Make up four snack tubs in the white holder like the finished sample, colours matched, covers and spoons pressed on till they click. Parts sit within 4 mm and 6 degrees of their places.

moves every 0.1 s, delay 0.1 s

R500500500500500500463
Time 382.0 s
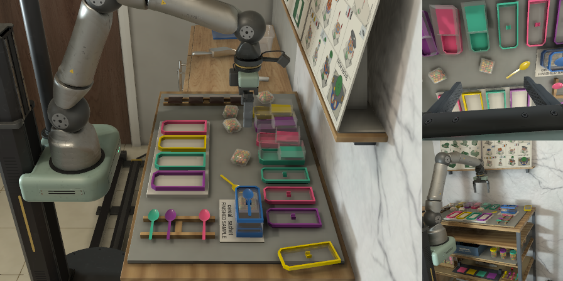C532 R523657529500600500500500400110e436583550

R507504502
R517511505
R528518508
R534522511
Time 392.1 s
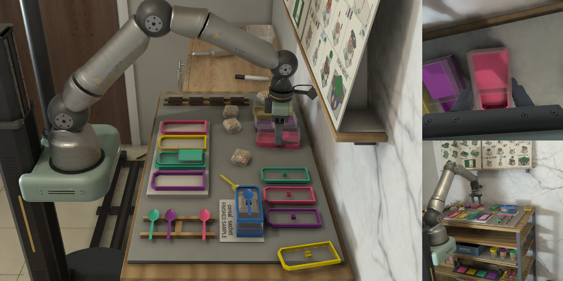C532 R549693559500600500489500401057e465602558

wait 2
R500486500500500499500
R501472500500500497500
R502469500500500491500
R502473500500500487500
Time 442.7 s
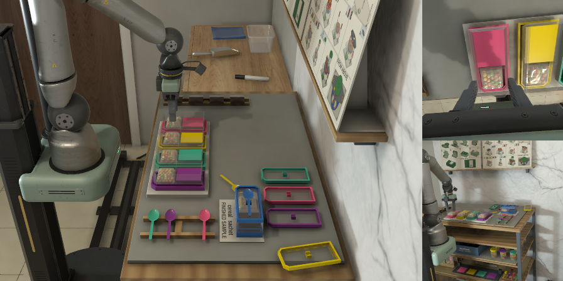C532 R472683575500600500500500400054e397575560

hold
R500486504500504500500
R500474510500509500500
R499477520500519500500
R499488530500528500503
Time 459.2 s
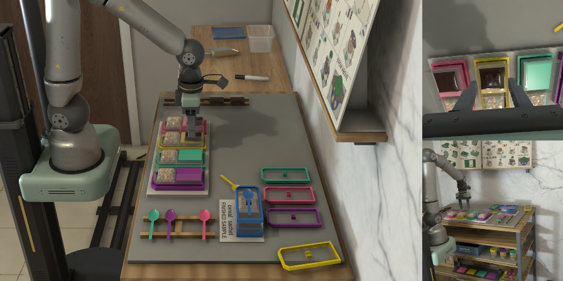C532 R487683552500600500499500400055e411576557

R508477530500519500500
R512490544500528500503
R513497551500532500500
R513499552501533500500
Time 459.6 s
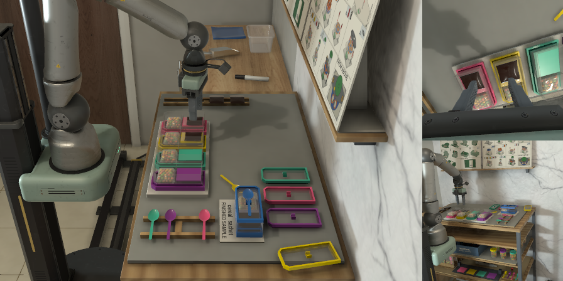C532 R490674564500600500473500404055e409576559

R514501551501534500500
R514501551500534500500
R513500552500533500500
R513500552500534499500
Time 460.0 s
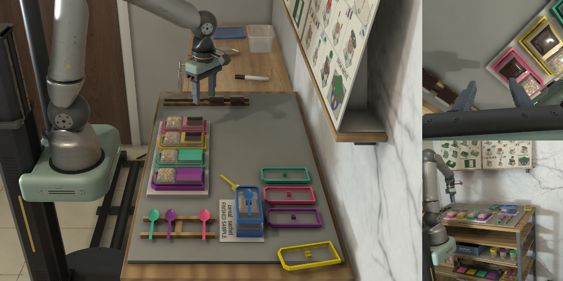C532 R496674587499600500430499429058e418577561

R514500552500534499500
R513501552501533500500
R513508549501532500500
R511515543501529499500
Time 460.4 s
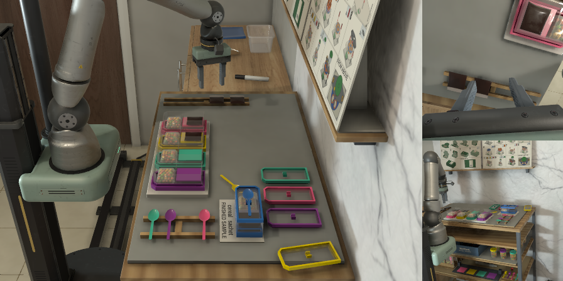C532 R501674610499600500404499472058e430581567

R507524527500518499500e522511512
R503528510500507500500
R501519501501502500500
R500507500
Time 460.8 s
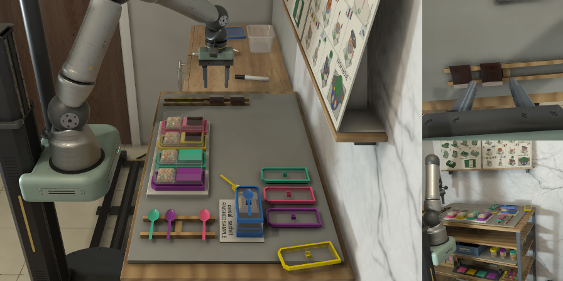C532 R504684623500600500400500500058e440586573

hold
hold
hold
R500510500
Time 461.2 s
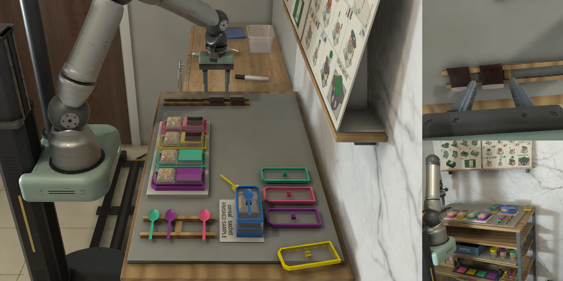C532 R504686623500600500400500501058e440586574

R501521500
R501524500
R501519499500499500494
R500511499
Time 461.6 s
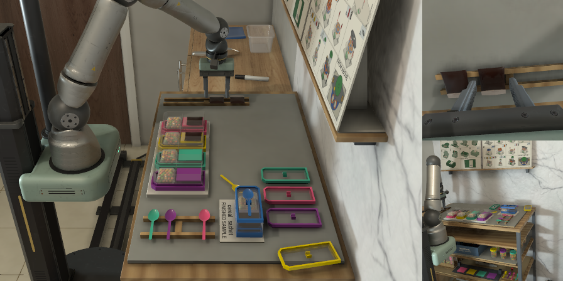C532 R505693623500600500400500500058e443588575

R500505500500499500488
R500503500500500500500
R500503500500501500497
R500504500500500500500
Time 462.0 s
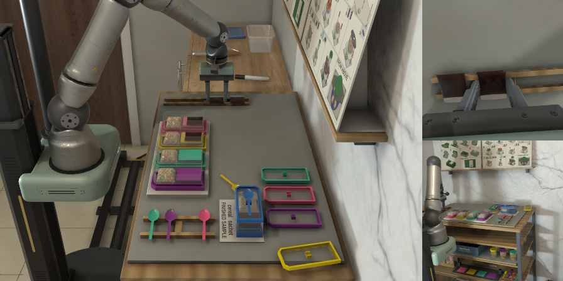C532 R505695622500600500400500499046e444588575

R500505500500499500496
R500505500500500500500
hold
hold
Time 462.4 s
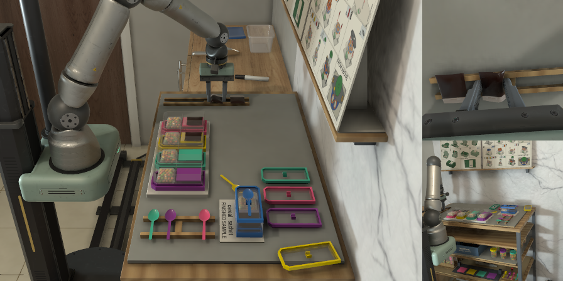C532 R505696622500600500400500499040e445589575

hold
hold
hold
hold
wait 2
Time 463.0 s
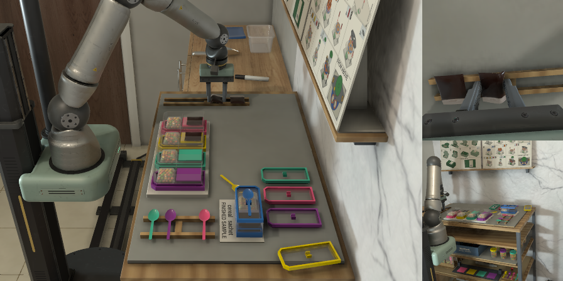C532 R505697622500600500400500500040e445589575

hold
R500486500
R500470500
R499457498
R499454494500497500500
